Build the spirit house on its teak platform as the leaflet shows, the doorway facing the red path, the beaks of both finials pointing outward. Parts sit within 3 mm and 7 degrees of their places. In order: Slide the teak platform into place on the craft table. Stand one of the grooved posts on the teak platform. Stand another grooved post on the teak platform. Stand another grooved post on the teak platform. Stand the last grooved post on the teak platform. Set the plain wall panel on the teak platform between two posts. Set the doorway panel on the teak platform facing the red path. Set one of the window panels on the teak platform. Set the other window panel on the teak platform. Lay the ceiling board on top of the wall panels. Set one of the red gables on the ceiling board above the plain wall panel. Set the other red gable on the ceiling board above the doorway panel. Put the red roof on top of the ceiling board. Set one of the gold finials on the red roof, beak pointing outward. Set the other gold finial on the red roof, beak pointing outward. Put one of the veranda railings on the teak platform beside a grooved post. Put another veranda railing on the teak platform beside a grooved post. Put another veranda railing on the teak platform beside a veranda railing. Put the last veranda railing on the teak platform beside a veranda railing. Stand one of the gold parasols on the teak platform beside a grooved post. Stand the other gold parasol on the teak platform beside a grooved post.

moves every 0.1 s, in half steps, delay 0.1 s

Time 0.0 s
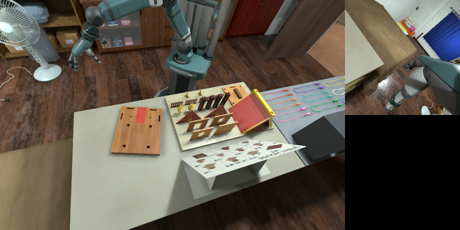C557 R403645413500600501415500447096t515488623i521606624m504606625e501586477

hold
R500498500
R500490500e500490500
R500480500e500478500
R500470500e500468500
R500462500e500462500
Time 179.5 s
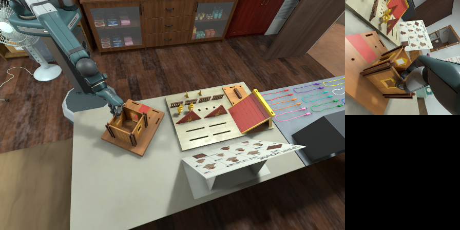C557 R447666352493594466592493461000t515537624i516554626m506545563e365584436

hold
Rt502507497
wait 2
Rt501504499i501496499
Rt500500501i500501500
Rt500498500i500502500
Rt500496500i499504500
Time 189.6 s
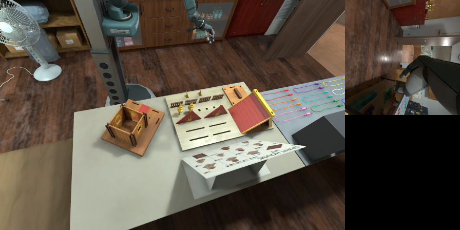C557 R593667529553572456564500576011t515528624i515565625m506544574e503551522

R497498498 B533501513
B526501510
B519501506
B511501503
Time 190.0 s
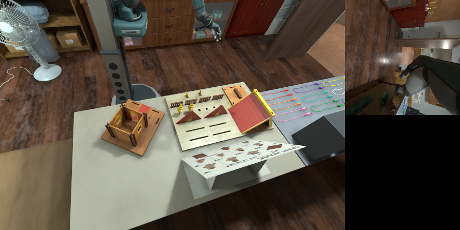C557 R605668535554572457562500579011t515528624i515565625m506544574e515551526

hold
hold
hold
hold
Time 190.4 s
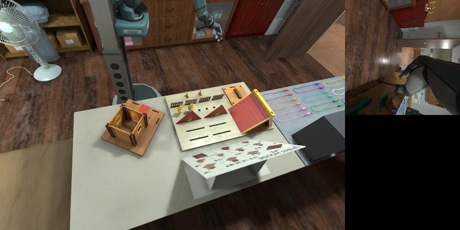C557 R605667535555572457562500578011t515528624i515565625m506544574e515551526

hold
hold
hold
hold
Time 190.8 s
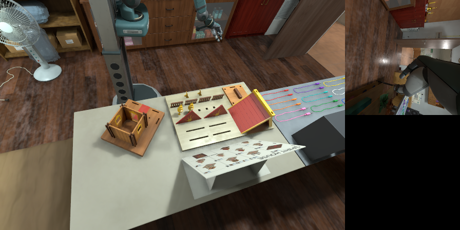C557 R605667536555572457562500579011t515528624i515565625m506544574e515551526

R505502474500504500500t500497500i500503500 B500500500
R512504446500510500500t500495500i500505500
R519506421502516501500
R523508405502518501500
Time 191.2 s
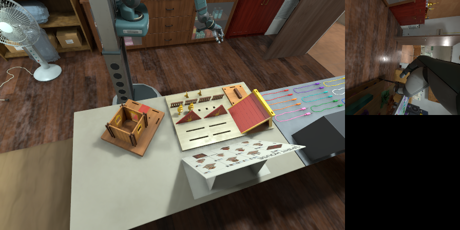C557 R607668525551573454567499574017t515524624i515569625m506544574e517552522

R522508395500520500500
R521508392500520500500
R524508391500520500500
R524510391499518502500
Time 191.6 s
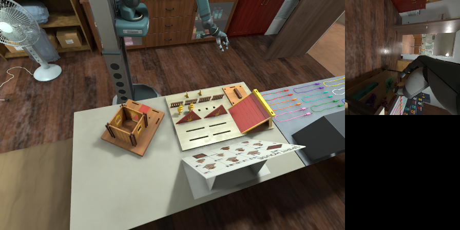C557 R612671499542573447579500562019t515524624i515570625m506544574e520556511

R523510390499518502500
R523508390500518500500
R523508390500518500500
R523508390502518501500
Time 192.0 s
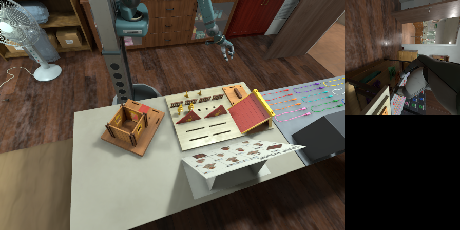C557 R617672478535573442585500552019t515523624i515570625m506544574e522561501

R523508390502518501500
R523508390500516500500
R523508390500516500500
R521508392501516498500
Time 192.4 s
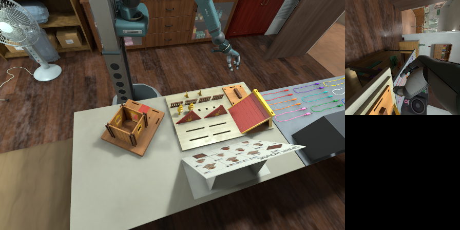C557 R622674454527574439591500541019t515523624i515570625m506544574e523570491

R521510396501514498500
R519512407500512500500
R513518437500508500500
R506522466
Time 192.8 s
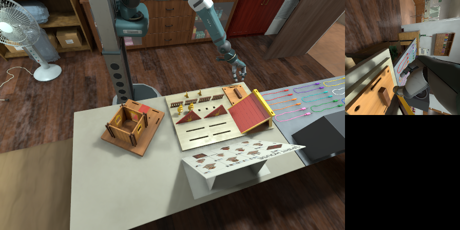C557 R626678434521575437595500532019t515523624i515570625m506544574e524580483

R503516485498502499500
R501508496
hold
hold
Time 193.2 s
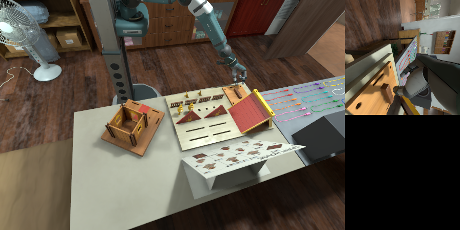C557 R626680433521574437595500531019t515523624i515570625m506544574e525583482

hold
hold
hold
R502500501
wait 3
R496506478498502499500
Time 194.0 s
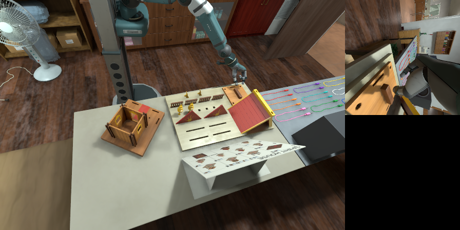C557 R626680433521574437595500531019t515523624i515570625m506544574e525583482

R493512452496504499500
R492520444496506499500
R493526450
R496530471498504499500
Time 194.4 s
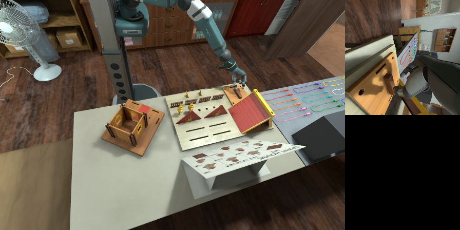C557 R624684423519573434596500528019t515523624i515570625m506544574e524590478

R498530489
R499520497
R500508500
R500502500
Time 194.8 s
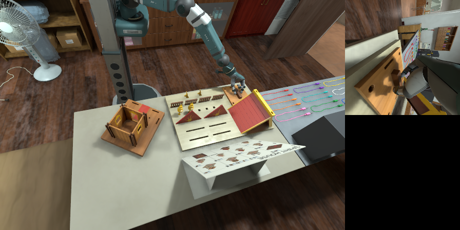C557 R624688421519572434596500527019t515523624i515570625m506544574e524594477

hold
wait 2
Rt500505500i500496500
R498500499497498501500
Ri500496500
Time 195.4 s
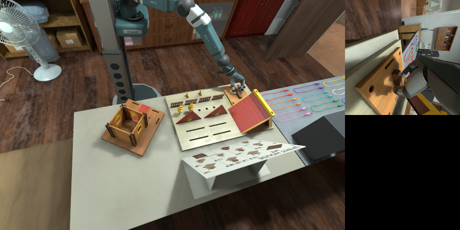C557 R624688421519572433596500528014t515527624i516568625m506544574e524594477

R498500499500500500500t500504500i500496500
Rt500503500i500496500
Rt500503500i500496500
Rt500503500i500495500
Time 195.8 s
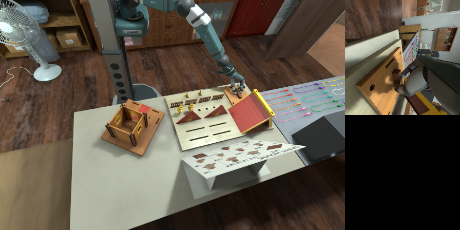C557 R624688421519572433596500528009t515530624i516564625m506544574e524594477

Rt500503500i500495500
Rt500499500i500499500
Rt501505498i501495498m500500499
Rt501511497i502489496m500500497
R500498500t501516495i502486495
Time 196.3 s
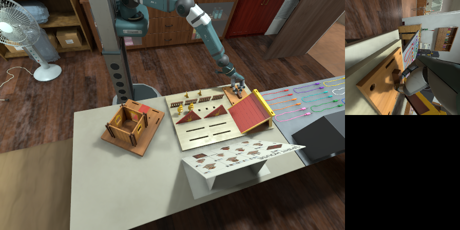C557 R624688421519572433596500528005t516532624i516560625m506544572e524594477

R500494500m500500497
R500486500i502486495m500500497
R500466500m500500497
R497444501m500500497
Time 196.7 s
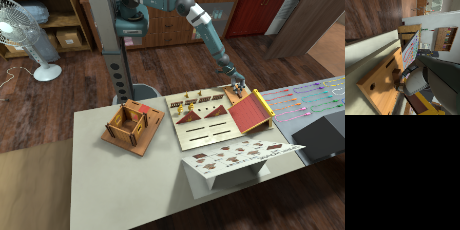C557 R624685421519572433596500528005t516532624i516560625m507544569e524591477

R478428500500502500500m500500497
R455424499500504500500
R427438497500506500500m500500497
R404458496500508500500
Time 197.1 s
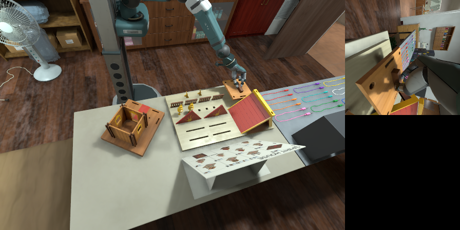C557 R615670421518572433597500526005t516532624i516560625m507544566e519572478

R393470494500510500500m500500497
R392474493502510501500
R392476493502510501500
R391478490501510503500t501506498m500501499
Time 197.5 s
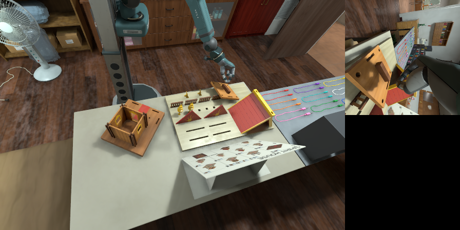C557 R589663420513572432598499518000t516541621i517551622m507544563e509556478

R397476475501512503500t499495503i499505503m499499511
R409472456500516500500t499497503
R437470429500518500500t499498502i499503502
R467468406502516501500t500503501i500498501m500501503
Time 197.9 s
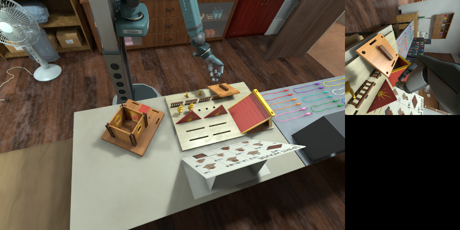C557 R573658412506572431600499508000t515537624i516556625m506543573e499547476

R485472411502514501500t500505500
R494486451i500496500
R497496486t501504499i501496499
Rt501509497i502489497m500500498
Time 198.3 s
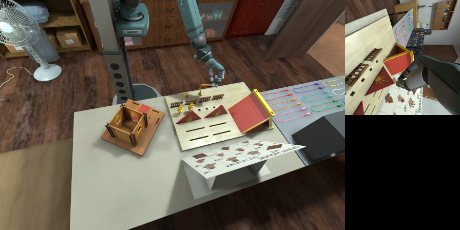C557 R572654400502572431600500502000t515541624i516553626m506544574e497548472

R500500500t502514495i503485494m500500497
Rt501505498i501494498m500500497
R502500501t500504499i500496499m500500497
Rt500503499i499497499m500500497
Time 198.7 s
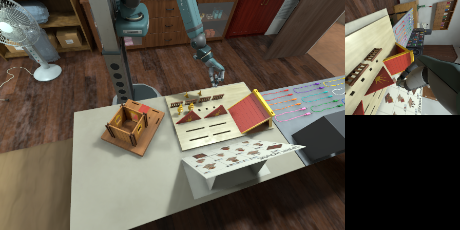C557 R572654400502572431600500502000t515542624i517552626m506544571e497548472

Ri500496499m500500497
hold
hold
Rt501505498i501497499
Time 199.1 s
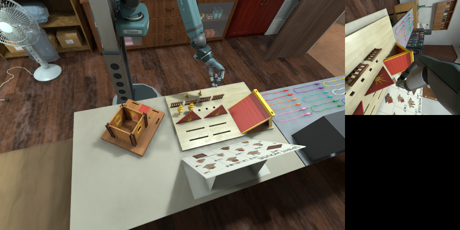C557 R572654400502572431600500502000t515540625i517552626m506544568e498548472

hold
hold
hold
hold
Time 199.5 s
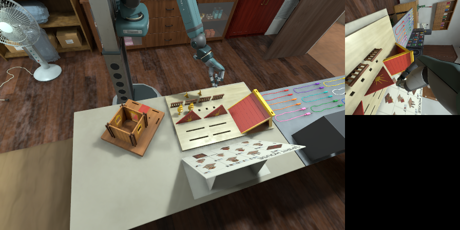C557 R572654400502572431600500502000t515541624i517552626m506544568e498548472

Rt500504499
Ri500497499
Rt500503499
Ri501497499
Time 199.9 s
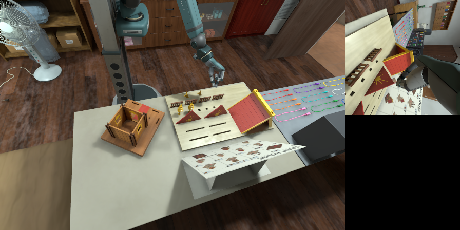C557 R572654400502572431600500502000t515541624i517552626m506544568e498548472

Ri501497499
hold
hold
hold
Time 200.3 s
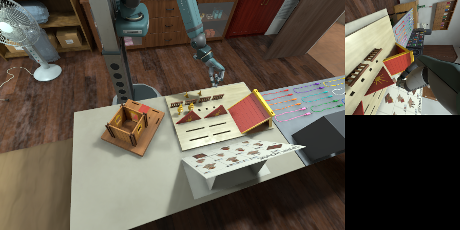C557 R572654400502572431600500502000t515541624i517552626m506544568e498548472

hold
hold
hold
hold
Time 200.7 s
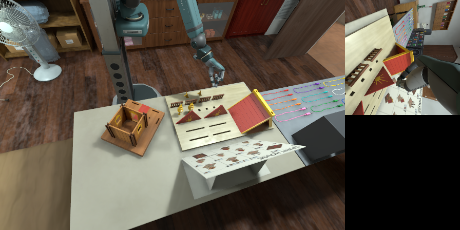C557 R572654400502572431600500502000t515541624i517552626m506544568e498548472

Rt500501499i500501500m500500501
Rt500488502i499515503m500499514
Rt499471503i499537502m499512539
Rt501456502i503546499m498542553
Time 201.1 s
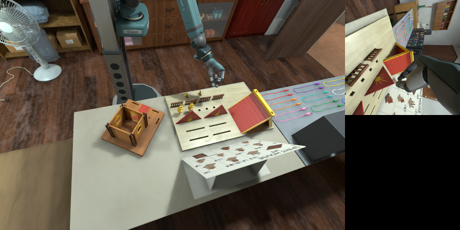C557 R572654400502572431600500502023t514524627i516576629m505546595e498548472

Rt501460498i505533497m498555541
Rt501473496i504517497m499546519
Rt500485496i502511497m500524503
Rt500493498m500514500
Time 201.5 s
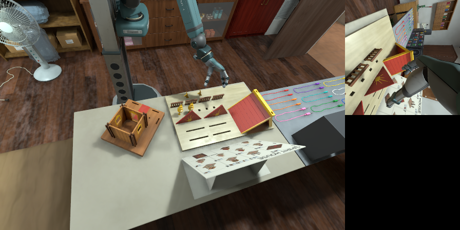C557 R572654400502572431600500502096t515489623i521603625m504599626e498548472

hold
R498502503t500505501i500495501m500493500
R492512519499492509500t500512501i500488501
R485526538495484518500t500513501i500486501m500489500
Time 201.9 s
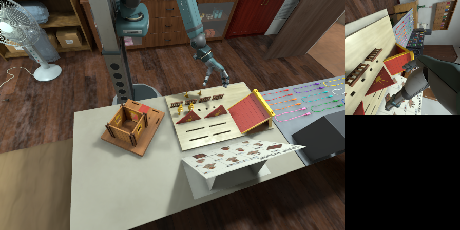C557 R571655402501572431600502504091t515493624i521599626m504597626e498548472

R480534549493480522500t500513501i500489500m500489500
R476538554493478524500t500513500i500489500m500489500
R475540556494474527500t500512500i500489500m500488500
R475540556492474526500t500510500i500489500m500490500
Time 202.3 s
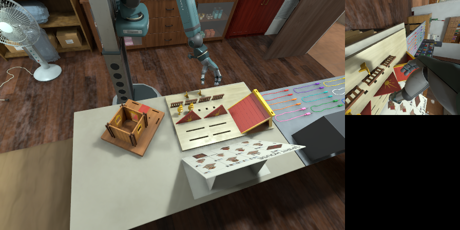C557 R566663413501568427596521521060t515509625i521584626m504584626e499547475

R475540556493474524500t500504500i500496500m500495500
R475540556493474524500t500503500i500496500m500496500
R475538556494474523500t500503500i500498500
R476538554494474523500t500501500
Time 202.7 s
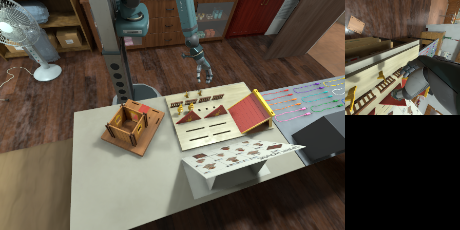C557 R560673427505564423582541539048t515515625i521577626m504577626e501547478

R476538554494472523500t500506499i500495499m500497499
R476538554494472523500t500501500i500500499m500500499
R476536554496470521500i500501500m500501500
R477536552496470521500
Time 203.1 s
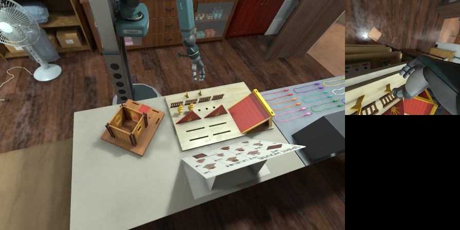C557 R555680437510562422566554552045t515517624i521576625m504577625e504548480

R477538552496470521500
R478538551497470519500
R482536548495470518500
R487534544495470518500
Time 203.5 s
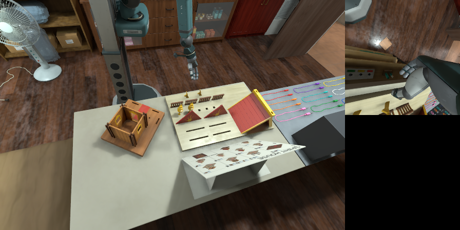C557 R551688448519562424544564563046t515516625i521577625m504578626e508551482

R495534540498470518500
R503536535498468518500
R511536531496468517500
R516536527498468518500
